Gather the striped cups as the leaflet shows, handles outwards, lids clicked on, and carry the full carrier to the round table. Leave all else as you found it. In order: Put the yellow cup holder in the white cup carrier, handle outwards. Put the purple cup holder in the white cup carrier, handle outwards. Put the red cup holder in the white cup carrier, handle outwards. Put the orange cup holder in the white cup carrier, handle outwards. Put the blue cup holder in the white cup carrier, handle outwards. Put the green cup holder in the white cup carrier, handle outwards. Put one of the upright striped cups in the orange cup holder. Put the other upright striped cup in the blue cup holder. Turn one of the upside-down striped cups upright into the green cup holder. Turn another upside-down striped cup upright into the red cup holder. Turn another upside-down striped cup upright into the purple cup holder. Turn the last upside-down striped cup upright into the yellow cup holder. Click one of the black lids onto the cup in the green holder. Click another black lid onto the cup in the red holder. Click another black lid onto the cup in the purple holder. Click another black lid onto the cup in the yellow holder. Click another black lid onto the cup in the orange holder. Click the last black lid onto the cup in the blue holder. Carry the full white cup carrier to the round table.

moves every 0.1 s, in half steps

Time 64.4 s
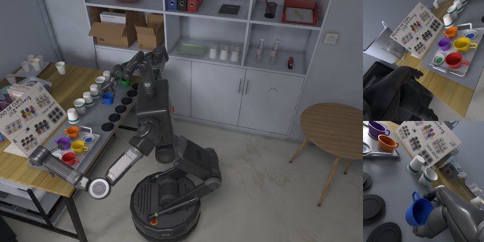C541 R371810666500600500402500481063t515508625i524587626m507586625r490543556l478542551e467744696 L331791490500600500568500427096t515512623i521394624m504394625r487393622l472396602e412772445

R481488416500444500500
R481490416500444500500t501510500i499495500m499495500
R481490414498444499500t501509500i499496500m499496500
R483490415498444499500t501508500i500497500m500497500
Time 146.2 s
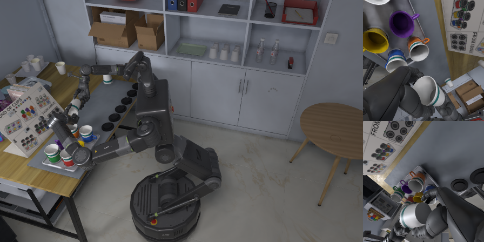C541 R339777609488507401500600507074t515501625i524591626m506590626r490541565l478539559e417765683 L337778592512493599501400493067t515494624i524412626m506412625r490460566l478461560e386768486

hold
hold
Rr500500501
R504496506 L500498489
R504496521 L500498474e502496484
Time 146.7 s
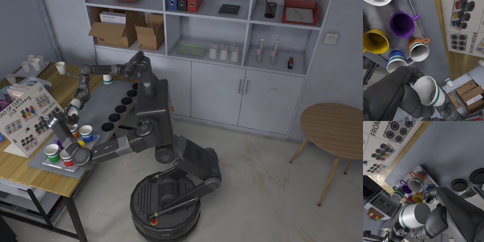C541 R339777610488507401500600507078t515500625i524593626m506593626r490541566l478539560e417765683 L337779591512493599501400493067t515494624i524412626m506412625r490460566l478461560e386768486

R507496546502500501500 L495500459495504502500e501486481
R510496569504498500500 L490500450486512503500
R511496589513492499500 L486498455474520505500
R510502602522486498500 L487496469465528507500t499499500
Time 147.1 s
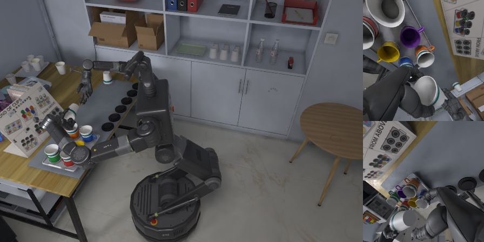C541 R341777625491513401500599513078t515500625i524593626m506593626r490541566l478539560e421762686 L335779582521505598503400505067t515494624i524412626m506412625r490460566l478461560e386763484

R508506607530480500500 L489494480460530512500
R508508612535478499500 L489496485458532513500
R507506609537476500500 L489496485459532515500
R508508607538476503500 L491494485460532518500t500499500
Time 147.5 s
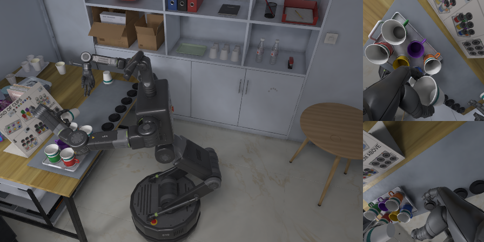C541 R342780648506535407496594535078t515500625i524593626m506593626r490541566l478539560e418758686 L333780579540535585516406531067t514494624i524412626m506412625r490460566l478461560e382751496

R508508607540476503500 L492494484461532521500
R508508605539476505500 L491496485463530521500e502446568
R509508603538476507500 L491496485464530524500t501499500e504452562
R508510605537476509500 L488496486465532527500e509460558
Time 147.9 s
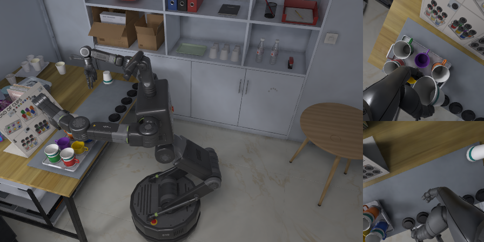C541 R344783667517556419487583554078t515500625i524593626m506593626r490541566l478539560e416754685 L331781576548558566535418546067t515494624i524412626m506412625r490460566l478461560e382740509

R508510605537478509500 L490496487467532527500
R509512608538478512500 L488498488468532530500
R510510606538476513500 L488498488472530532500
R510510606537476515500 L487500490474530532500
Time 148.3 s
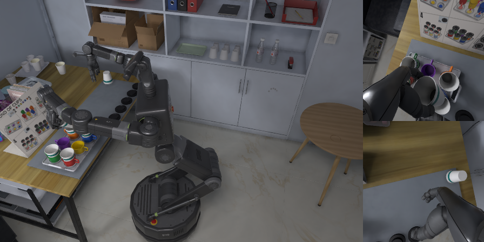C541 R346787690524575438471566569078t515500625i524593626m506593626r490541566l478539560e417752686 L328781573546579540561439551067t515494624i524412626m506412625r490460566l478461560e383735515

R511508604537476515500 L485500489475530535500i500501499
R510510606536476517500e529490514 L485498489477532536500
R510512606534478518500 L488500488478530537500t500499501
R511512609533478520500 L488500488480532537500i500501500e496502472
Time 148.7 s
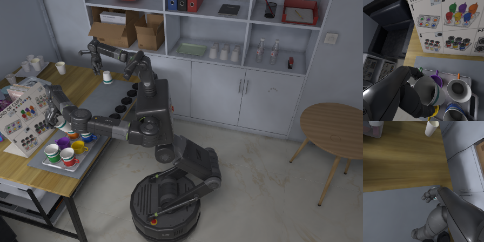C541 R348790715522590463452543576078t515500625i524593626m506593626r490541566l478539560e422750688 L323782569528595514585469542067t515494625i524412625m506412625r490460566l478461560e383731513

R514514608534476523500 L487504490483532541500e493514465
R512512607533476525500 L487506490486532540500t500499500i500501501e497506460
R512512607531476524500 L489518489490526535500t500498500i500504501m500502500
R514512608531478526500 L495542491492518525500t500491499i500508500m500506499r500500497l501500498
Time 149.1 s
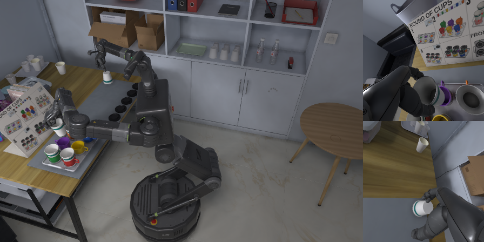C541 R350794738512598486434518573078t515500625i524593626m506593626r490541566l478539560e430750692 L320785567505600501597495525065t515494625i524414626m506413625r490460566l478461559e383732504

R512520596527480524500 L498558495496510514500t501483499i499511500m500509499
R510530580521482522500 L501550498t501483499r500500497l501500497
R505538550515488515500 L502530496t501487500r500500497
R503536523 Lt500491500i500506500m500504500r500500497l501500497
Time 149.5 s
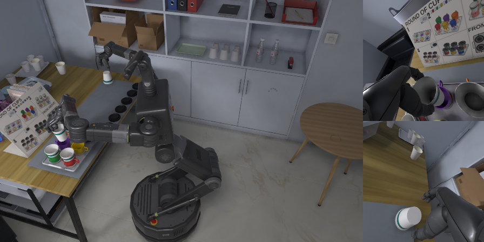C541 R351800752501600498426502567078t515500625i524593626m506593626r490541566l478539560e434752693 L319794567501600500598499522061t515492625i524416626m506416625r490460562l479461556e382737502

R501526503 Lt500495500i500504500m500502500r500500497
Lt500497499i500503499m500501500r500500497l500500498
Lt500498500i500502500m501500500r500499498l500499499
L501498498499500502500t501499500i500501500r499498500
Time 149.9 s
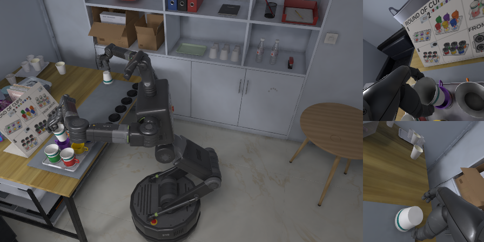C541 R351803753500600500426500567078t515500625i524593626m506593626r490541566l478539560e434753693 L319795567501600500598499522061t515492624i524417625m506416625r491460559l479460554e382737502

Lt501499500m500499500r499499502l500499501
Lt501500500r500500503l500500502
Ll500501502
Li500501500r500500502l500501502
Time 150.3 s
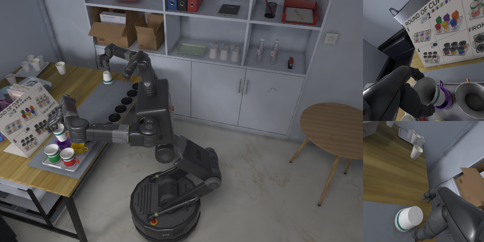C541 R351803753500600500426500567078t515500625i524593626m506593626r490541566l478539560e434753693 L319795567500600500598500522063t516493624i524416626m506415625r490459562l479460556e382737502

Lr500500502
Lt499500500l500500502
R502494496
Lr500500501
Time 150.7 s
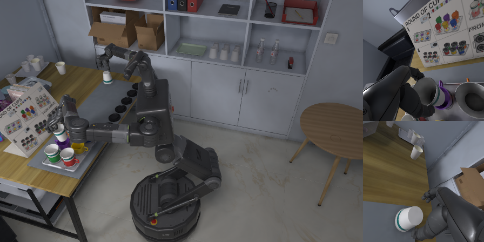C541 R351803753500600500426500567078t515500625i524593626m506593626r490541566l478539560e434753693 L319795567500600500598500522063t515494624i524416626m506415625r490459563l478461558e382737502

hold
hold
R503510497 L503514497
R503526497 L503530497r500500501
R503544497 L503546497t501499500
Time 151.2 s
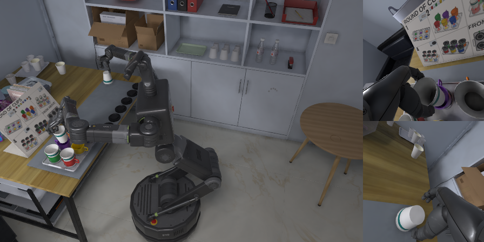C541 R351807753500600500426500567078t515500625i524593626m506593626r490541566l478539560e434754693 L319799567500600499598500522063t515494624i524416626m506415625r490459565l478461558e382739502

R503550497 L503550499501500503500e498524506
R503544497 L503550499e498526506
R503530497 L503546497t500499500e499522508
R503514497 L503540497
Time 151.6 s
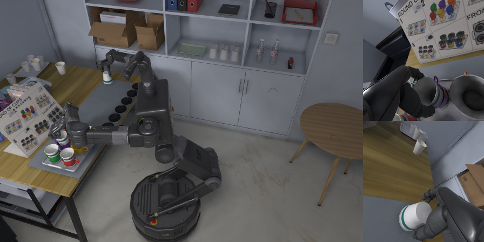C541 R351815753500600500426500567078t515500625i524593626m506593626r490541566l478539560e433757692 L319808567499600500598501522064t515495624i524416626m506415625r490459565l478461558e381744503

L503530497
L503520499
hold
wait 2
Rt500505500i500495500m500495500 Li500501500
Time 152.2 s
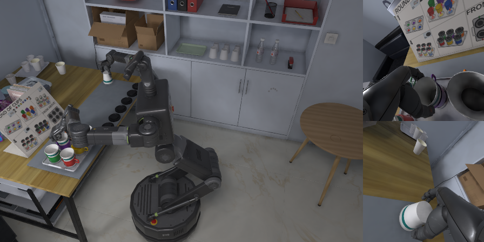C541 R351816753500600500426500567078t515500625i524593626m506593626r490541566l478539560e433757692 L319813567499600500598501522064t515495624i524416626m506415625r490459565l478461558e381746503

Rt500510500i500490500m500489500 Lt500499500i500501500
Rt500511500i500489500m500488500 Lt500501500i500499500m500499500
Rt500510500i500496500m500495500 Lt500502500i500498500m500498500
Rt500503500i500495500m500495500 Lt500503500i500497500m500497500
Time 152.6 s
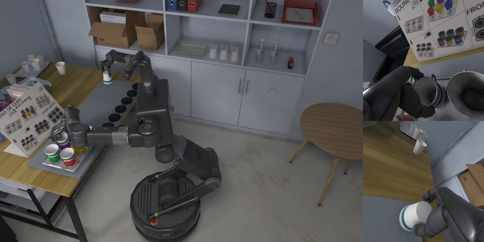C541 R351816753500600500426500567056t515511625i524582626m506582626r490541566l478539560e433757692 L319813567499600500598501522066t515496624i524415626m506415625r490459565l478461558e381746503

Rt500503500 Lt500503500i500497500m500496500
Rt500505500i499497500m500496499 Lt500508500i500490500m500490500l500500501
Rt501522497i499491499m500491498r500500497l501500498 Lt500511500i500486500m500487500r500500501
Rt503535491i498485497m500485495 Lt500508500i500490500
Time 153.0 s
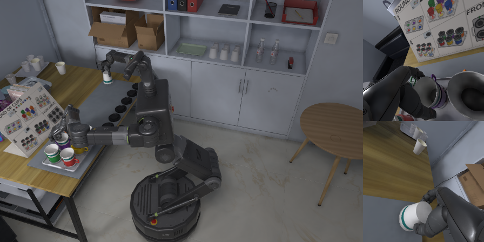C541 R351816753500600500426500567051t515514625i524580626m506580625r490541566l479539559e433757692 L319813567499600500598501522086t515505625i524404626m506404625r490459565l478461559e381746503

Rt502528494i499487498m500487497r500500497l501500497 Lt500503500i499495500
Rt502522495m500487497r500500497
Rt501514498i500491499m500490498l501500498
R501488498t500509499i500494500m500493499r500500497l500500498 L503488499
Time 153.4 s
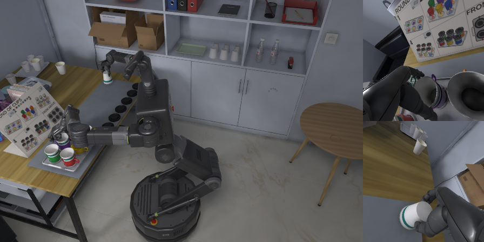C541 R351816753500600500426500567045t515518624i524578625m506578625r490541562l479539556e433757692 L319813567499600500598501522093t515508624i523399626m506400625r490459566l478461559e381746503

R501470498t500505500i500496500m500495500r500500497l500500498 L503472499
R502446496t500504500i500498500m500497500l500500498 L503446499501500498500
R503422497t500503500i500499500m500498500r499501498l500501498 L503422499502496494500
R503404488498500499500t500502500m500499500l500501499 L504416500504488484500
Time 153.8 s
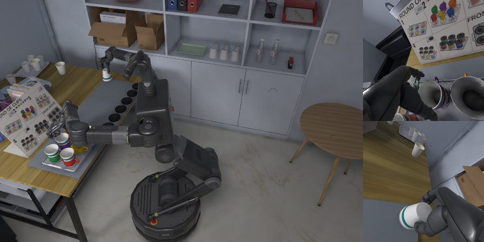C541 R351809753500600500426500567046t515516625i524577626m507577625r491540559l479540554e434754693 L319806567500600500597500522093t515507624i523399626m506399625r490459566l478461559e381742503

R502396475495504496500t500501500i500501500r500501501l500501501 L509430504510478472500
R496404451491508490500r500500503l500500502 L515452506514470460500
R491424423483514484500t500500499m499500500r500500503l500499503 L517466507518468457500
R487448400478518480500r500500503e467486491 L516478504519468458500
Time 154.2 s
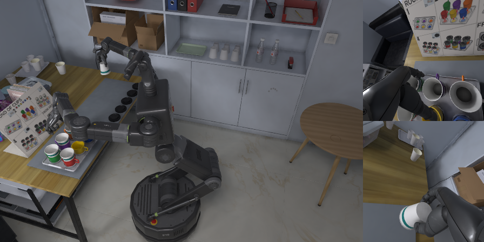C541 R350789744506600493430509571048t515515625i524578626m506578626r490541561l478540555e433750693 L322792569523597512588474539093t515507624i523399626m506399625r490459566l478461559e382739509

R489470390474520479500l501499502e463490489 L516484504521468461500
R489482385472520478500t500501500i500499499m500498499r500500502e456494486 L517484505524468462500
R489488385471522477500i500499500l501500501 L519484506526466463500
R488490382470522479500l500500501 L518486503528466464500
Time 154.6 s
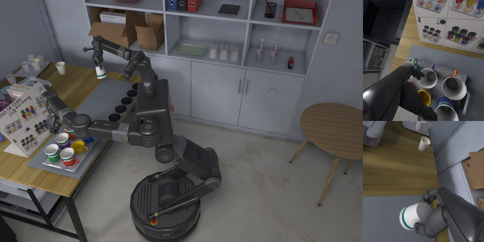C541 R348784722518595474444532577048t515514624i524578625m506577625r490541563l479539557e426749690 L326789571543583535566445550093t515507624i523399626m506399625r490459566l478461559e382741514

R490492383469522481500r500499501 L518486503531468467500
R490494383469522481500l500500501 L518486503532468470500e498508480
R492494382468522483500 L518488503534466471500e497508466
R492494382468520484500 L517488505537466472500e493516454
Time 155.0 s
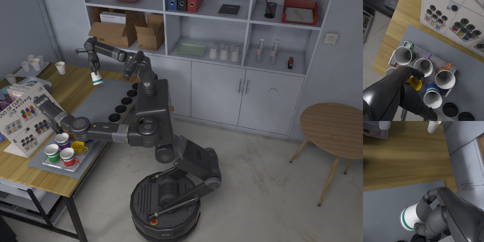C541 R346782698523585452461553575048t515514624i524578626m506577625r490540564l479539558e420749687 L329786574548562562540422548093t515507624i523399626m506399625r490459566l478461559e382743510

R492496384465520485500 L518488508539468475500
R492496384465522485500 L518488508540468477500
R492494384466522488500m501499500 L517488507541468480500
R494494385465522490500e489516491 L517490507543466481500
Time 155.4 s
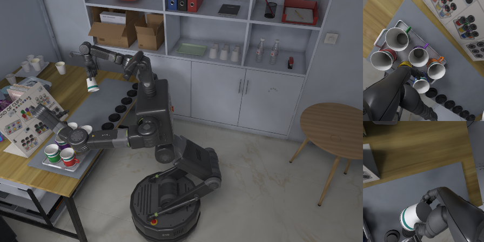C541 R344781675521569431478572565048t515514624i524578626m506577625r490540564l479539558e415753685 L332783577539534585516406530093t515507624i523399626m506399625r490459566l478461559e382751496

R494496385464522492500m500499500e492514494 L518488508544468483500
R494496385464522492500 L518488508542470487500
R494496383464522494500 L518490508539472490500e524568447
R495496381463522495500 L515492506531476493500
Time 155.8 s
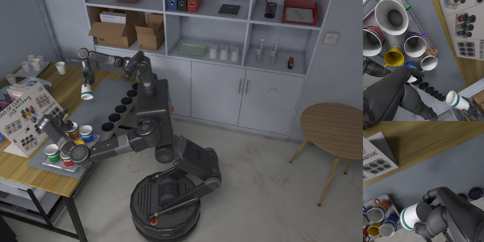C541 R342779651513550414490586549049t515514624i524578626m506578625r490540564l479539558e415756684 L334780579521505598503400504093t515507624i523399626m506399625r490459566l478461559e386763482

R495496381463522495500 L511494505524482495500
R494496383462522497500 L507494503516490498500
R494496383462522497500
R495496387463520500500
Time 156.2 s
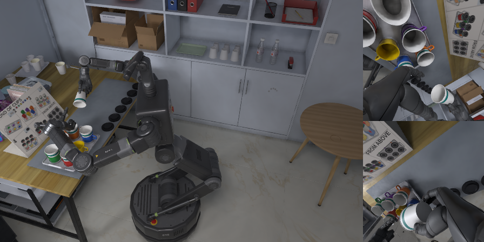C541 R340778627500527404498596527049t515514624i524578626m506578625r490540564l479539558e416762683 L335779580512493599501400493093t515507624i523399626m506399625r490459566l478461559e389769478

R496496399469518502500
R498498417473516502500
R499498439480512501500
R499498461487508499500
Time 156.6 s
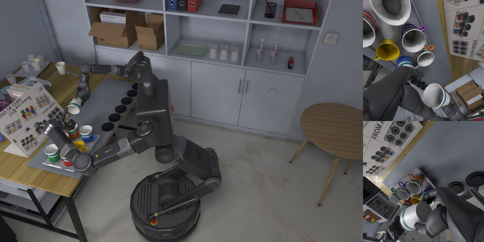C541 R339777611489510401499600510049t515514624i524578626m506578625r490540564l479539558e416767682 L335779580512493599501400493093t515507624i523399626m506399625r490459566l478461559e389769478

R501498481
hold
hold
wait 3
R501500498
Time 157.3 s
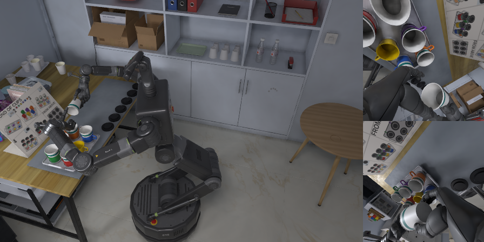C541 R339777609488507401500600507049t515514624i524578626m506578625r490540564l479539558e416768682 L335779580512493599501400493093t515507624i523399626m506399625r490459566l478461559e389769478

hold
hold
hold
R503496499 L506496511500498500500
